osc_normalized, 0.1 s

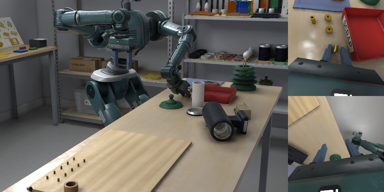R 443 -408 989, 0 0 -100, -99 -17 0, 61. L 420 53 766, -5 73 -68, 100 5 -1, 28. Base. Camera 1691 -1503 1311, -69 67 -27, 70 71 -1

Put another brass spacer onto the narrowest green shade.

[0.000, 0.000, 0.000, 0.000, 0.000, 0.000, -0.10, -0.002, 0.000, 0.000, 0.006, -0.002, 0.001, 1.00, 0.000, 0.000, 0.000]
